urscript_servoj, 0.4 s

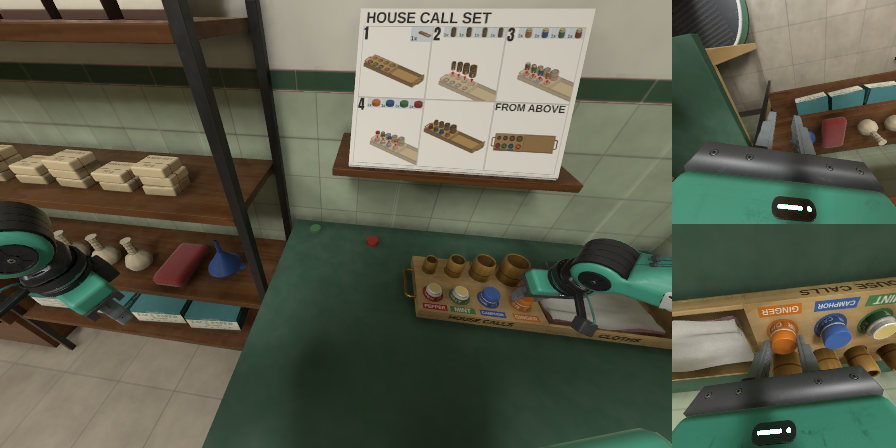R joints 62 99 -80 125 67 -57 46, 430 -512 889, 34 -6 -94, 19 98 0, 36. L joints 111 76 -107 132 90 -84 19, 438 339 1000, 13 -1 -99, 59 81 7, 24. Torso joints 616. Base. Head -8 40. Camera 137 -12 1417, 76 -11 -64, -14 -99 0
servoj([1.0787, 1.7197, -1.4048, 2.1877, 1.1746, -1.0000, 0.8018]) # right
rq_move(171) # right
servoj([1.9301, 1.3260, -1.8651, 2.3000, 1.5682, -1.4682, 0.3355]) # left
rq_move(200) # left
set_torso([0.616])
set_base([0.000, 0.000, 0.0000])
set_head([-0.1389, 0.6978])

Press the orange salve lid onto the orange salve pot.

servoj([1.0787, 1.7200, -1.4044, 2.1874, 1.1761, -1.0006, 0.8006]) # right
rq_move(145) # right
set_base([0.000, 0.000, 0.0004])
